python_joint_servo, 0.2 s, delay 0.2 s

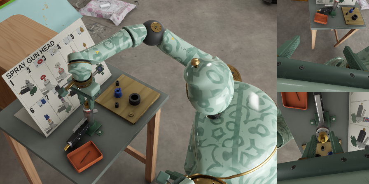R joints 134 13 -108 72 -96 106 -53, 603 -64 154, 0 0 -100, 96 -29 0, 32. L joints 78 80 31 142 -88 127 -4, 276 272 317, 61 -45 -65, -59 -80 -1, 110. Torso joints 156. Base. Camera 213 651 1125, 17 -64 -75, -96 -27 1
right.servo_j([2.345, 0.218, -1.887, 1.248, -1.674, 1.858, -0.917])
right.gripper.move(0.032)
left.servo_j([1.358, 1.392, 0.534, 2.472, -1.534, 2.214, -0.071])
left.gripper.move(0.110)
torso.move(0.156)
base.move(0.000, 0.000, 0.000)

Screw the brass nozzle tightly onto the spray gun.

right.servo_j([2.351, 0.222, -1.897, 1.254, -1.654, 1.840, -1.610])
